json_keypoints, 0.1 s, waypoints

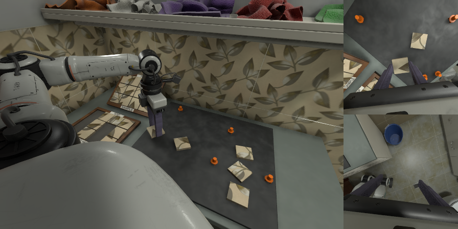R 419 -336 219, 0 0 -100, 0 -100 0, 128. L 314 476 61, 0 0 -100, -13 -99 0, 55. Base. Head 56 38. Camera 118 72 476, 44 65 -62, 83 -56 0
{"right": {"points": [419.4, -336.1, 339.5, 419.5, -261.9, 219.6, 419.1, -409.9, 219.4]}, "left": {"points": [313.8, 476.4, 181.4, 309.6, 439.0, 61.4, 319.1, 513.7, 61.4]}, "base": [0.0, 0.0, 0.000], "head": [0.978, 0.663]}

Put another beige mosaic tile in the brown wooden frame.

{"right": {"points": [419.4, -336.1, 339.4, 419.5, -262.0, 219.5, 419.2, -410.0, 219.4]}, "left": {"points": [245.0, 519.2, 181.4, 231.4, 488.8, 61.3, 259.6, 550.0, 61.5]}, "base": [-0.1, 0.0, 0.000], "head": [0.974, 0.663]}
